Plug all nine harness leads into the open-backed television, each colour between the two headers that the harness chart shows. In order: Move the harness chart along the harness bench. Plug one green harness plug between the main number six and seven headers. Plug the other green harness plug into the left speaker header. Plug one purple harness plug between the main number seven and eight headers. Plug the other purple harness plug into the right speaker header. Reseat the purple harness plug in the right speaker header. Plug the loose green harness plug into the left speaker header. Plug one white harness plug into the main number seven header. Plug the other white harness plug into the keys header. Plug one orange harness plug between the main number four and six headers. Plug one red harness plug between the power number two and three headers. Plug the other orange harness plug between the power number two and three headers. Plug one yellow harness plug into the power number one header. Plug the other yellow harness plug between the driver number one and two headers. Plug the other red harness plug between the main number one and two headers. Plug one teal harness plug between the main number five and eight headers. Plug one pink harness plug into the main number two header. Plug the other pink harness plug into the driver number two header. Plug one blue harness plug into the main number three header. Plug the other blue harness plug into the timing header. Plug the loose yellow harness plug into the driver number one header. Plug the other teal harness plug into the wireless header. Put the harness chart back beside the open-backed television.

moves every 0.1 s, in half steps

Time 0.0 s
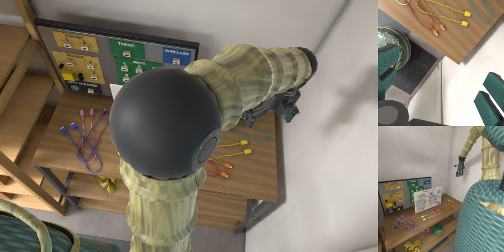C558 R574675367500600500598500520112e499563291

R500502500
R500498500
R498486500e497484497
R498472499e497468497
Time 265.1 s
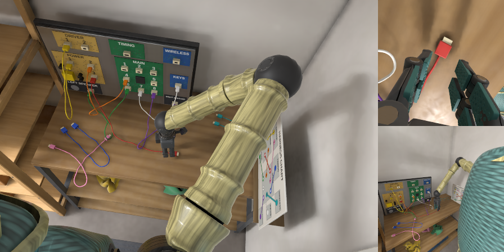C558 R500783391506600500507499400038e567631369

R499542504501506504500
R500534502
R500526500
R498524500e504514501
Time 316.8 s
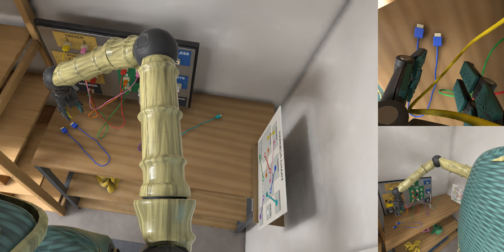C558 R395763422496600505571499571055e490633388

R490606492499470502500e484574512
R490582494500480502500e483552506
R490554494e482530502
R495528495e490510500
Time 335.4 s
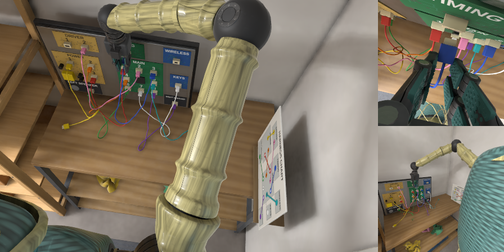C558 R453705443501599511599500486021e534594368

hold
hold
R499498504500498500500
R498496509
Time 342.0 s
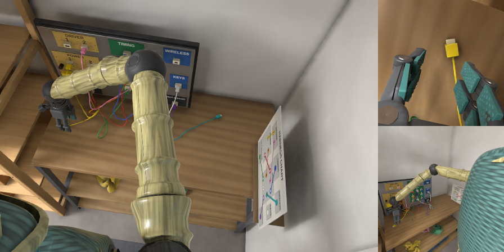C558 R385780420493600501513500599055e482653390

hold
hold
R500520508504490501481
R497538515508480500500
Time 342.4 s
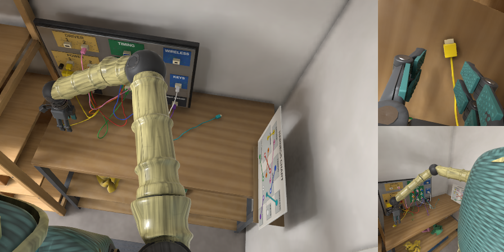C558 R385782421493600502508498600049e482654390

R497544515510480498500
R497538515510482498500
R498528511506488499500
R500524502e500514500
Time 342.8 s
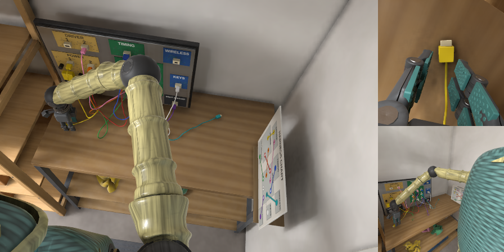C558 R385789424494600506497493600036e478658389

R502522501
R500520502
R498512500
R500506498
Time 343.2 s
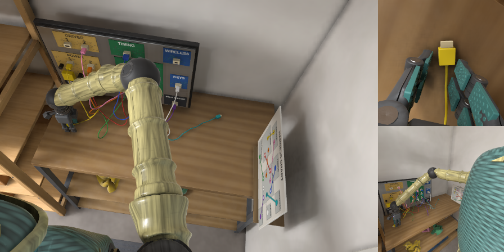C558 R385792424494600507497493600036e478661389

hold
R500504500500500500464
R500504500
hold
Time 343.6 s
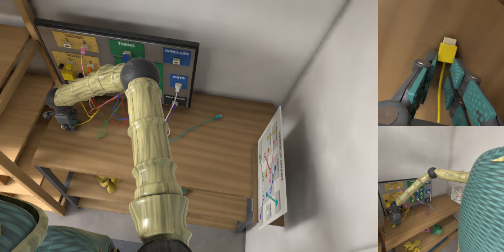C558 R385792424494600507497493600022e477661389

hold
hold
hold
R500490492500502500500
R497476480500508500500
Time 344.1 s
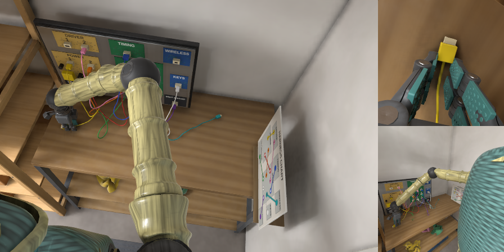C558 R385792423494600507497493600021e478660389

R489464445500524500500e493446497
R483460410498540500500e484430494
R485452403498546499500e479424491
R490440422498546499500e485424489
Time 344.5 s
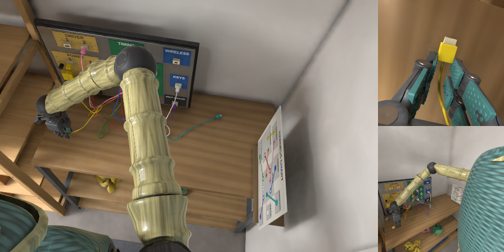C558 R383782407495600508523493597021e475647388

R494422448496548501500
R499406471496548501500
R503390487496548501500e521410485
R505384495498548499500e524412482
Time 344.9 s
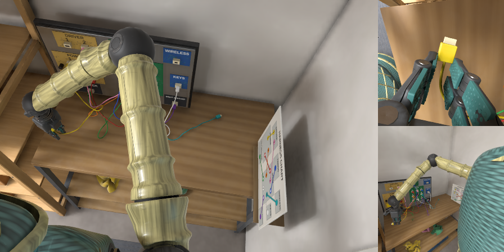C558 R382763400497600508555495583021e475629385

R506382501498548500500e528412479
R505384505498548500500e525416476
R508390517500548500500e525424476
R509396529500548500500e525432476
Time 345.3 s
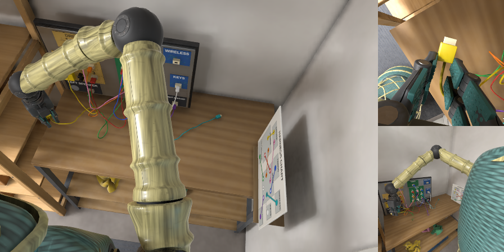C558 R384738401500600508581496558021e481611380

R512402542500548500500e524442478
R515410556500546500500e524454482
R517416572500548500500
R517424582500548500500
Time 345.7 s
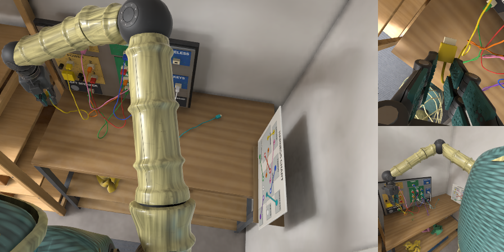C558 R387717412502600508596496526021e485601376

R517426588502548501500e508478490
R517430588502546501500e504484493
R517444590502538500500e497494497
R517462588502530500500e490506502
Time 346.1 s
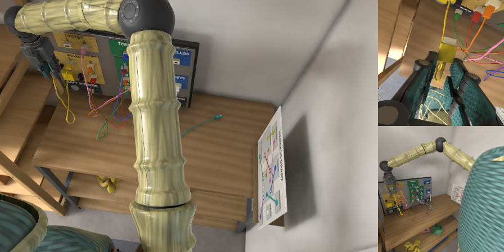C558 R391702432504600507600496493021e486599375

R514488583502518500500e488522509
R510508576e487532513
R508522560
R505528540
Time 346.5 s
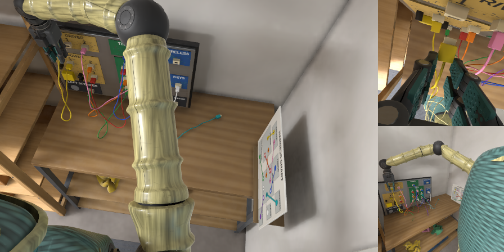C558 R393701447505600507599496485021e483606378

R502520518
hold
hold
hold
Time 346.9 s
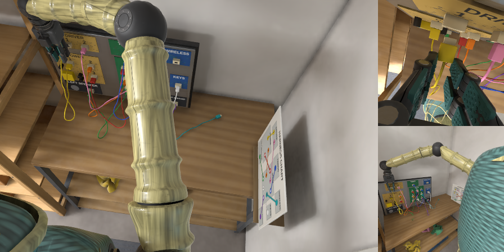C558 R394704451505600508599496485021e482608379

hold
hold
hold
hold
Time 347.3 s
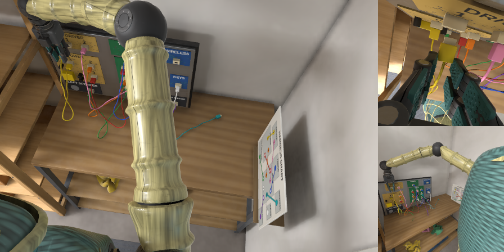C558 R394704451505600508599496485021e482608379

R499498504502500500500
R498494511504500499500
R498498511
R500504508
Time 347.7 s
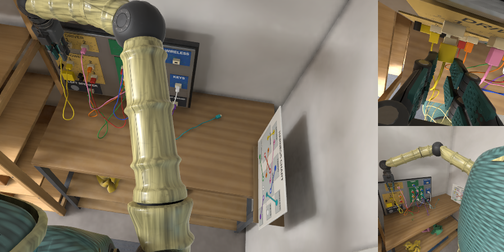C558 R394704452505599509599496485021e481608379

R500506508
R499506506
R503504503
hold
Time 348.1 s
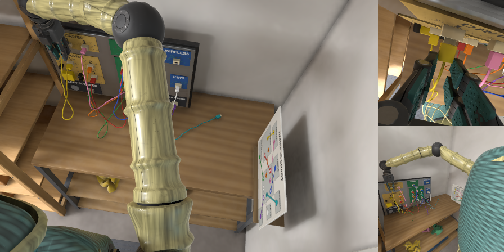C558 R394704453505599510599496485021e481608379

R500504502
R497504503
R497502505
R501502506
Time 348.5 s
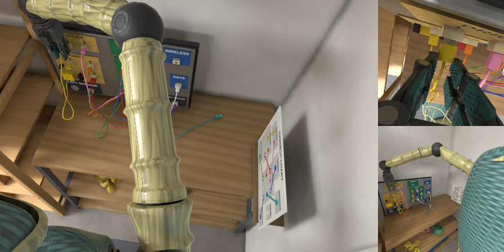C558 R394704454505599509599496485021e480609379

R502500510502500500500
R503500514
R502502516
R503504514
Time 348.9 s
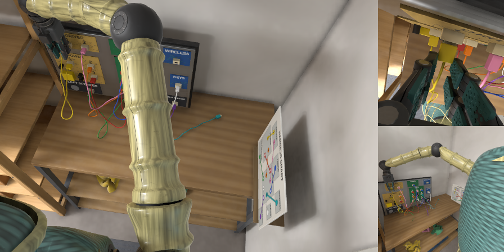C558 R394704455506599509599496485021e480609379

R503504514
R502502510
hold
hold
hold
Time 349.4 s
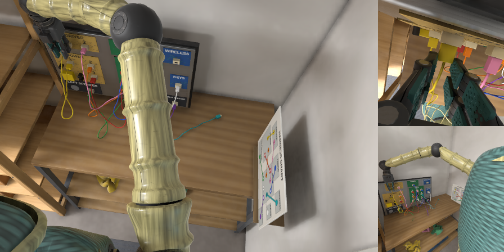C558 R394704455506599509599496485021e480610379

R500502502e508496498
R501502498
R501502496
hold
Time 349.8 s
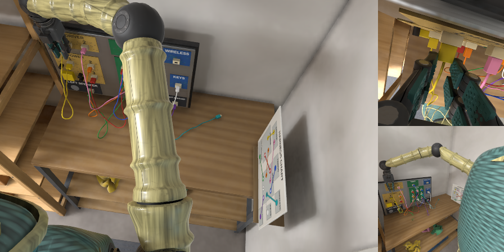C558 R394704455505599510599496485021e481609379

hold
hold
R501502498
R502502500500500500512
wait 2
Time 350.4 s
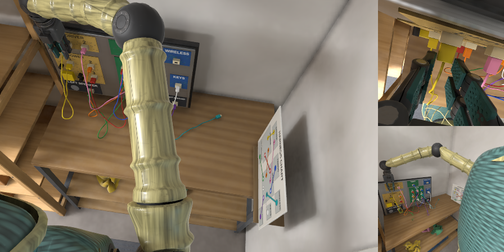C558 R394704455505599510599496485033e481609379

hold
R498500499
R496492493
R496484482
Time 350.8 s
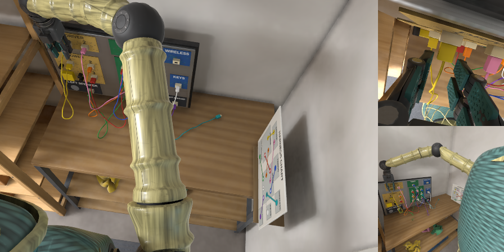C558 R394704455505599510599496485033e481609379

R494476466
R494474450
R494480423500502500500e524450478
R504488403e533444476
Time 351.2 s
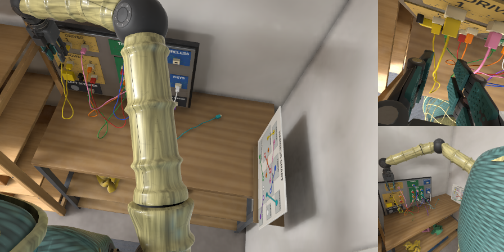C558 R393698444505599511599496485033e484600375

R541496412500506500500e556442474
R581500434498512500503e578448475
R608504452497514503500e595456475
R619506457499516502504e603460474
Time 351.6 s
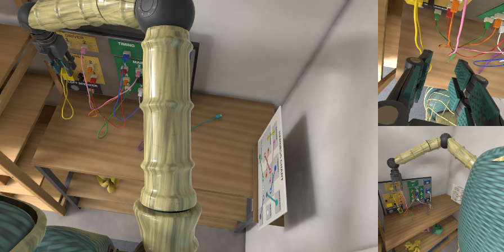C558 R407698428505599511597497478036e499589370

R620504459498516500500e602464470
R617502458498516500500e601468466
R618504460498516500500e602470461
R622506459498516500503e601474459
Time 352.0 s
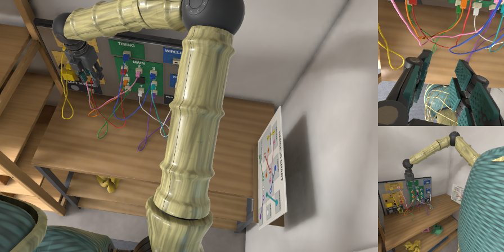C558 R433698419505599510594499466038e521582363

R622506459498516500500e600478456
R620506461498516499500e598484452
R617512466498516499500e594492453
R613520473498514500503e590498456
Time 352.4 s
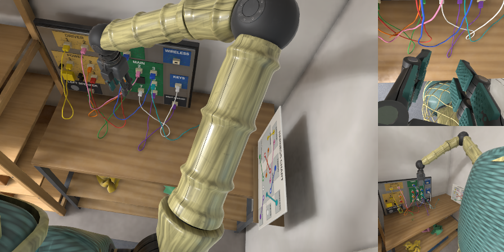C558 R459700411505599509590499456041e542579353

R611530482498516500500e584506464
R609542491498516500500e575516470
R603554500498516499500e567524478
R601562509500516498503e558530486
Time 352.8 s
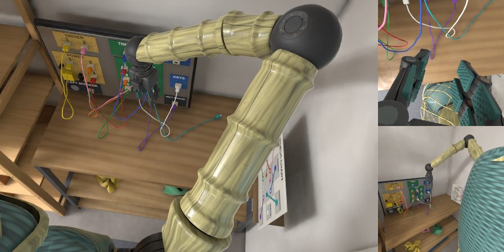C558 R482708408505600507584500446044e559583347

R598570516500516500500e552534494
R595576521500516500500e547538497
R596580522500516500500e543544500
R596580524500514500503e543544500
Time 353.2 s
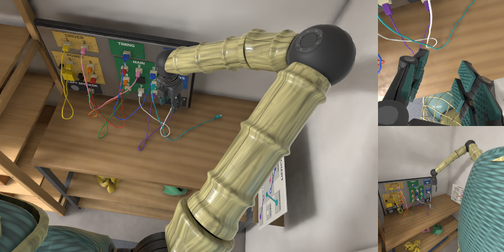C558 R500722412505600506578500437047e570592347

R596578522500514500500e543544498
R596580522502516500500e539546499
R596580522502516500500e535546500
R594578523500516500503e533548500
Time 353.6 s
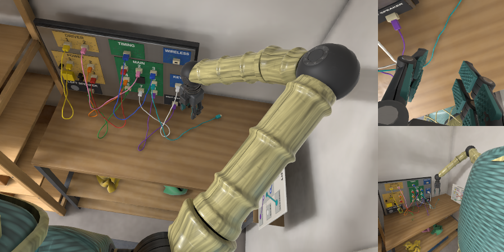C558 R524741418505600505569500428050e579603348

R594576523500516498500e533550500
R594576523502514500500e531550501
R596578522502514500500e529552501
R592578523502516500500e525554502
